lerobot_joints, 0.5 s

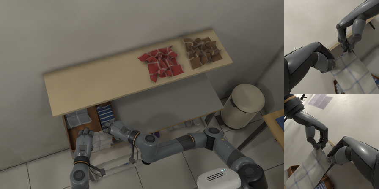R joints 55 12 -64 106 -8 -60 63, 508 250 289, 51 43 -75, 57 48 67, 0, tips 15 39 125, 24 51 125, 6 52 126, -13 48 121. L joints -44 79 26 127 -16 0 95, 513 327 281, 64 -23 -74, -70 23 -68, 0, tips 18 -40 122, 24 -56 124, 6 -57 124, -13 -53 121. Torso joints 578. Base. Camera 19 290 1501, 44 -18 -88, -34 -94 3
{"right_j1.pos": 55.3, "right_j2.pos": 11.6, "right_j3.pos": -63.8, "right_j4.pos": 106.3, "right_j5.pos": -8.1, "right_j6.pos": -59.8, "right_j7.pos": 62.9, "right_grip.pos": 0, "right_thumb_x.pos": 15.3, "right_thumb_y.pos": 39.3, "right_thumb_z.pos": 124.5, "right_index_x.pos": 23.8, "right_index_y.pos": 51.1, "right_index_z.pos": 125.1, "right_middle_x.pos": 5.6, "right_middle_y.pos": 51.8, "right_middle_z.pos": 126.2, "right_ring_x.pos": -12.6, "right_ring_y.pos": 47.8, "right_ring_z.pos": 121.0, "left_j1.pos": -44.3, "left_j2.pos": 79.3, "left_j3.pos": 26.2, "left_j4.pos": 126.9, "left_j5.pos": -16.1, "left_j6.pos": -0.2, "left_j7.pos": 94.7, "left_grip.pos": 0, "left_thumb_x.pos": 17.8, "left_thumb_y.pos": -40.4, "left_thumb_z.pos": 121.8, "left_index_x.pos": 24.3, "left_index_y.pos": -56.2, "left_index_z.pos": 123.8, "left_middle_x.pos": 5.6, "left_middle_y.pos": -57.3, "left_middle_z.pos": 123.8, "left_ring_x.pos": -13.1, "left_ring_y.pos": -53.3, "left_ring_z.pos": 121.3, "t1.pos": 577.9, "forward.pos": 0.0, "left.pos": 0.0, "turn_left.pos": 0.0}

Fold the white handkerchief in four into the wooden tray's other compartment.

{"right_j1.pos": 62.3, "right_j2.pos": 3.9, "right_j3.pos": -68.6, "right_j4.pos": 92.6, "right_j5.pos": -9.9, "right_j6.pos": -55.5, "right_j7.pos": 70.7, "right_grip.pos": 1, "right_thumb_x.pos": 19.2, "right_thumb_y.pos": 63.6, "right_thumb_z.pos": 115.2, "right_index_x.pos": 22.9, "right_index_y.pos": 36.6, "right_index_z.pos": 119.3, "right_middle_x.pos": 5.6, "right_middle_y.pos": 42.4, "right_middle_z.pos": 121.6, "right_ring_x.pos": -13.1, "right_ring_y.pos": 48.3, "right_ring_z.pos": 121.0, "left_j1.pos": -44.1, "left_j2.pos": 75.1, "left_j3.pos": 26.6, "left_j4.pos": 118.1, "left_j5.pos": -15.0, "left_j6.pos": 9.3, "left_j7.pos": 91.1, "left_grip.pos": 0, "left_thumb_x.pos": 17.9, "left_thumb_y.pos": -43.7, "left_thumb_z.pos": 120.8, "left_index_x.pos": 24.4, "left_index_y.pos": -53.6, "left_index_z.pos": 122.9, "left_middle_x.pos": 5.6, "left_middle_y.pos": -56.0, "left_middle_z.pos": 123.0, "left_ring_x.pos": -13.2, "left_ring_y.pos": -53.2, "left_ring_z.pos": 121.3, "t1.pos": 577.7, "forward.pos": 0.0, "left.pos": 0.0, "turn_left.pos": 0.0}
